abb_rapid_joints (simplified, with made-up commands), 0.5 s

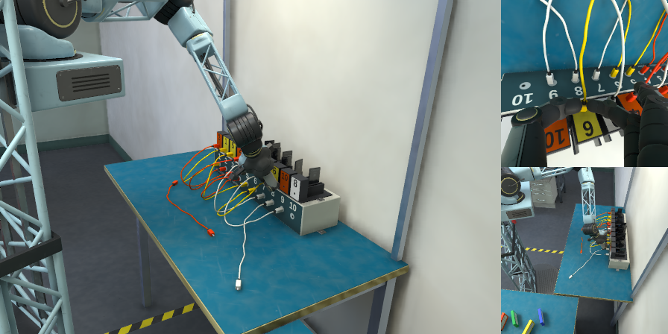R joints -20 85 -42 115 -33 -65 -13, 687 -141 935, 58 11 -80, 24 92 30, 6, tips 0 -16 159, 30 95 176, 0 13 161, -30 95 176. Torso joints 842. Camera -370 -868 1493, 74 56 -37, 61 -79 4
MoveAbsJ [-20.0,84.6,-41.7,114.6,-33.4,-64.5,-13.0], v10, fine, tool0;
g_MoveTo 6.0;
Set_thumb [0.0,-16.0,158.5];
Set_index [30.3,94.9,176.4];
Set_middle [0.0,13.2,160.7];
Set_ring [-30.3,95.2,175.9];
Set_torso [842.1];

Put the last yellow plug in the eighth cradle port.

MoveAbsJ [-19.5,84.6,-42.0,112.5,-34.6,-63.7,-12.5], v30, fine, tool0;
g_MoveTo 0.0;
Set_thumb [0.0,0.0,148.5];
Set_index [30.3,96.1,176.0];
Set_middle [0.0,-11.8,144.2];
Set_ring [-30.3,95.7,175.5];
